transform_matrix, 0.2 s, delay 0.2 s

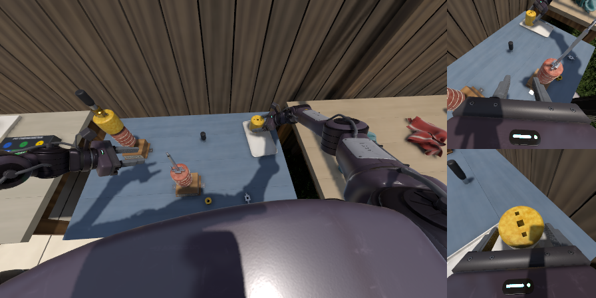R 657 -320 50, 44 61 -66, 81 -59 0, 100. L 430 244 266, 33 -65 -68, -89 -45 0, 47. Base. Camera 123 -12 741, 50 -10 -86, -19 -98 0
right matrix: 0.391 0.808 0.441 0.657 0.535 -0.589 0.605 -0.320 0.749 -0.001 -0.663 0.050; gripper: 0.100
left matrix: 0.305 -0.893 0.330 0.430 -0.610 -0.450 -0.652 0.244 0.731 -0.002 -0.682 0.266; gripper: 0.047
base: 0.000 0.000 0.000

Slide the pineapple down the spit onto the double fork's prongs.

right matrix: 0.393 0.807 0.440 0.663 0.535 -0.590 0.605 -0.314 0.748 -0.002 -0.664 0.042; gripper: 0.096
left matrix: 0.304 -0.893 0.331 0.429 -0.610 -0.449 -0.653 0.244 0.732 -0.004 -0.681 0.266
